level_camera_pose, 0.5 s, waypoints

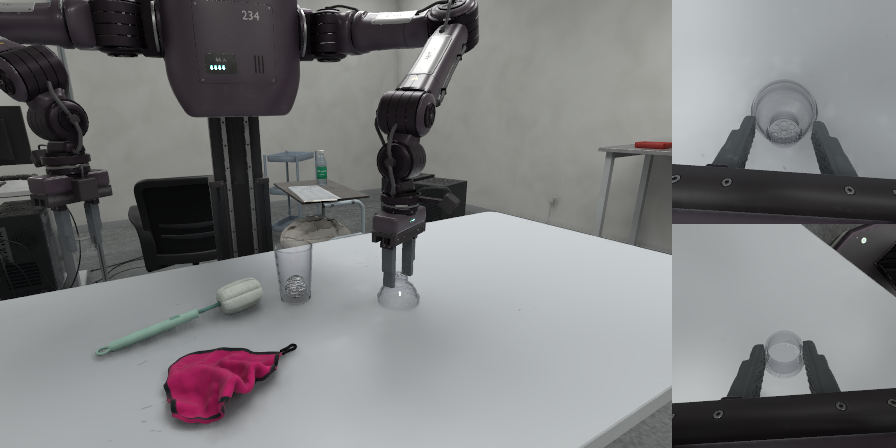R -457 207 660, 0 100 0, 41 0 91, 37. L 109 283 659, 0 100 0, -62 0 -78, 55. Base. Camera 336, -1 27 96, 100 2 0
R386552415500600500541500591037 L527571415500600500438500422055 B500500500

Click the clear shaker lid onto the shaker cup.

R386552415500600500542500591027 L527571415501600499438500422015
